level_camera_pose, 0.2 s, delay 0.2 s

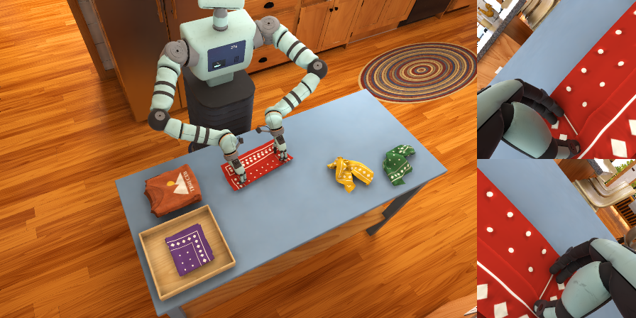R 39 1246 755, 0 100 0, 52 0 -86, 35, tips 13 15 104, 18 65 105, 3 61 105. L 228 1245 881, 0 100 -1, -52 0 86, 33, tips 13 -16 104, 17 -62 105, 3 -61 105. Base. Camera 2098, 2 82 57, 100 -3 0
R510811439500600500552500414035t500500500i500500500m500500500 L557811470500600499448500586033t500500500i500500500m500500500 B500500500

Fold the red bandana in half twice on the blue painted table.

R509812440500600500552500414053t501487500i500504500m500511500 L556812471500600499448500586050t500513500i500495500m500493500
